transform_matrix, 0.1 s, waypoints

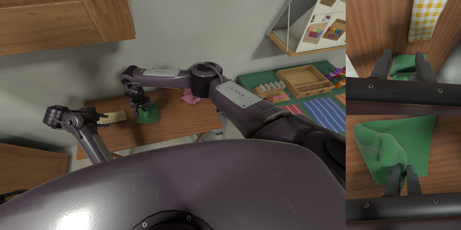R 504 92 834, 14 0 -99, 13 99 2, 10. L 433 291 891, 25 -33 -91, 97 2 26, 40. Base. Head -12 63. Camera 117 -10 1458, 44 -9 -89, -20 -98 0
right matrix: -0.981 0.128 0.144 0.504 0.129 0.992 0.001 0.092 -0.143 0.019 -0.990 0.834; gripper: 0.010
left matrix: 0.068 0.966 0.251 0.433 0.942 0.020 -0.335 0.291 -0.328 0.259 -0.908 0.891; gripper: 0.040
base: 0.000 0.000 0.000
head: -0.201 1.100

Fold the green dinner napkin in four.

right matrix: -0.979 0.129 0.158 0.506 0.131 0.991 -0.001 0.115 -0.157 0.020 -0.987 0.809; gripper: 0.007
left matrix: 0.068 0.966 0.251 0.433 0.942 0.020 -0.334 0.291 -0.327 0.259 -0.909 0.891
base: 0.000 0.000 -0.001
head: -0.198 1.098
